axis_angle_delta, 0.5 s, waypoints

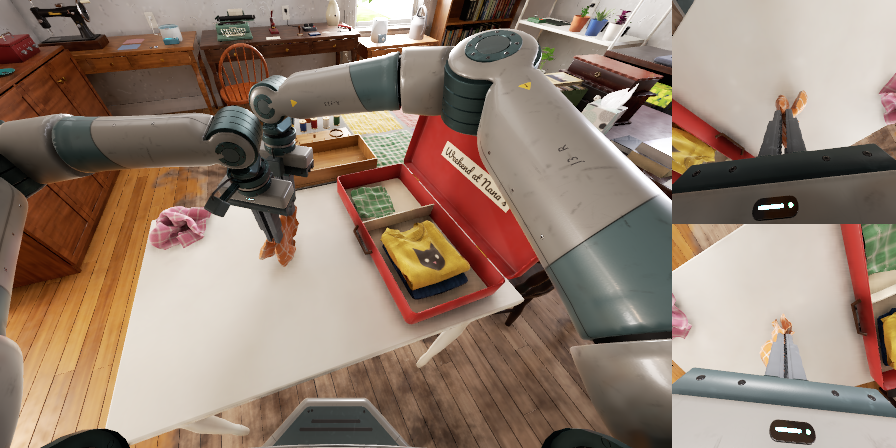R 590 121 135, -9 2 -100, -26 -97 0, 3. L 502 142 135, 9 -3 -100, 26 97 0, 8. Base. Head 0 48. Camera 135 2 586, 67 0 -75, 0 -100 0

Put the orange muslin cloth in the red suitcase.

right position: 1.6 -4.3 5.1; rotation: -0.11 -0.13 -0.99 20.9; gripper: 0.0
left position: 3.0 -1.2 5.1; rotation: -0.11 -0.19 -0.98 21.3; gripper: 0.8
base: 0.0 0.0 0.0
